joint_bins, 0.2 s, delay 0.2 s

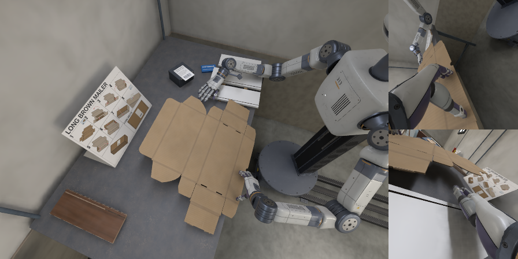R joints 20 30 1 85 71 -66 -50, 607 -297 3, 25 24 -94, 68 65 34, 29, tips 56 104 74, 27 144 97, 5 151 105, -18 145 97, -40 123 85. L joints 23 39 -13 89 86 -87 -112, 534 259 -1, 45 -24 -86, 44 90 -1, 96, tips 15 13 123, 21 -104 125, 3 -106 125, -13 -107 122, -28 -104 102. Torso joints 651. Base. Camera 779 490 982, -4 -50 -86, -100 9 0

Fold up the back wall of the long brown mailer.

128 128 128 128 128 128 128 75 128 128 128 128 128 128 128 128 128 128 128 128 128 128 128 128 128 128 128 128 128 128 255 129 128 128 128 128 128 129 128 129 128 128 128 128 128 128 128 128 128 128
